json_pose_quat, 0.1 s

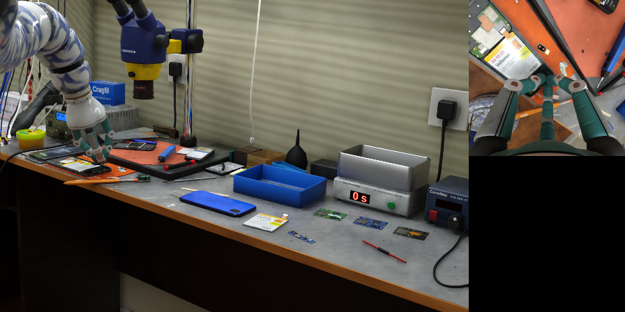R 762 229 42, 36 -1 -93, 33 -93 14, 3, tips 0 -11 147, 6 4 145, -9 7 147. Camera -136 -843 421, 77 59 -26, 61 -79 4
{"arm": {"position": [0.762, 0.229, 0.042], "rotation": [0.038, 0.966, 0.179, 0.181], "gripper": 0.003, "thumb": [0.000, -0.011, 0.147], "index": [0.006, 0.004, 0.145], "middle": [-0.009, 0.007, 0.147]}}

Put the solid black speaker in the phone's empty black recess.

{"arm": {"position": [0.762, 0.230, 0.041], "rotation": [0.038, 0.967, 0.175, 0.181], "gripper": 0.000, "thumb": [0.000, -0.008, 0.145], "index": [0.005, 0.003, 0.145], "middle": [-0.005, 0.003, 0.145]}}
